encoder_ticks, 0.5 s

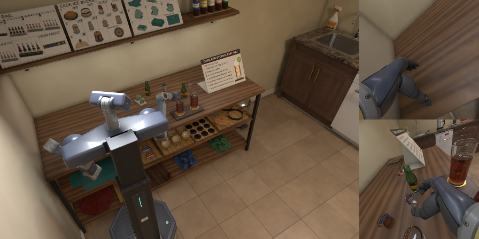R joints 41 39 -12 74 -27 -63 101, 565 -621 77, 72 -27 -64, -34 -94 1, 48, tips 15 15 124, 24 78 126, 6 78 125, -10 40 66, -21 39 60. L joints -5 21 45 128 13 -115 -35, 379 312 63, 1 -4 -100, -100 4 -1, 96, tips 15 12 123, 21 -106 124, 4 -106 125, -13 -107 122, -28 -104 102. Torso joints 552. Base. Camera -966 129 1328, 66 -34 -67, -48 -88 -3
2518,2487,1913,2894,1745,1336,3195,48,15,15,124,24,78,126,6,78,125,-10,40,66,-21,39,60,1989,2281,2563,3501,2200,740,1655,96,15,12,123,21,-106,124,4,-106,125,-13,-107,122,-28,-104,102,552,0,0,2048

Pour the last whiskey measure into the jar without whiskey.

2488,2663,1878,2733,1897,1255,2983,48,15,16,124,24,79,126,6,78,125,-10,40,66,-21,39,60,1990,2283,2563,3502,2199,737,1655,96,15,12,123,21,-106,124,4,-106,125,-13,-107,122,-28,-104,102,552,0,0,2048
